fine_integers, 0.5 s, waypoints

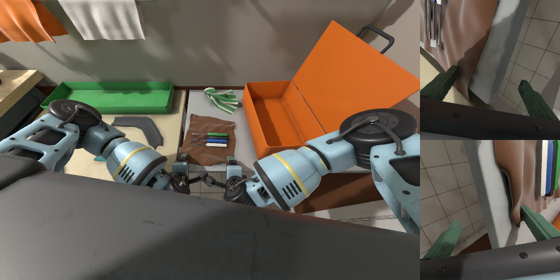R 391 -35 759, 65 11 -75, 74 14 66, 99. L 373 145 758, 64 12 -76, -74 -13 -66, 100. Base. Head 9 57. Camera 178 11 1308, 53 9 -84, 16 -99 0
39145,-3546,75915,16446,19792,7388,9864,37329,14539,75782,-19351,16232,-6012,9992,0,0,0,1623,9990

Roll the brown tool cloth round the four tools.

38276,-3801,75786,16465,19826,7352,9850,36190,14224,75657,-19369,16246,-5998,9981,-1,2,0,1611,9990
